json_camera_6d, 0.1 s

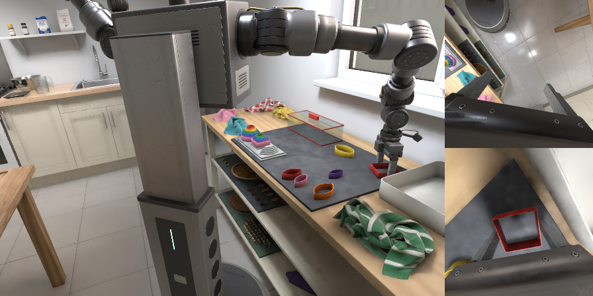R 619 79 1075, 8 91 40, -8 41 -91, 84. L -447 -451 1325, 8 91 41, -92 -9 38, 110. Base. Camera 589, -8 -91 -40
{"right": {"position": [0.619, 0.079, 1.075], "rotation": [0.994, -0.035, -0.106, -0.083, 0.409, -0.909], "gripper": 0.084}, "left": {"position": [-0.447, -0.451, 1.325], "rotation": [-0.385, 0.403, -0.830, -0.919, -0.091, 0.383], "gripper": 0.110}, "base": [0.000, 0.000, 0.000]}

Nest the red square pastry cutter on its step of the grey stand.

{"right": {"position": [0.619, 0.079, 1.075], "rotation": [0.994, -0.036, -0.106, -0.083, 0.410, -0.908], "gripper": 0.073}, "left": {"position": [-0.447, -0.451, 1.325], "rotation": [-0.385, 0.403, -0.830, -0.919, -0.091, 0.383], "gripper": 0.110}, "base": [0.000, 0.000, 0.000]}
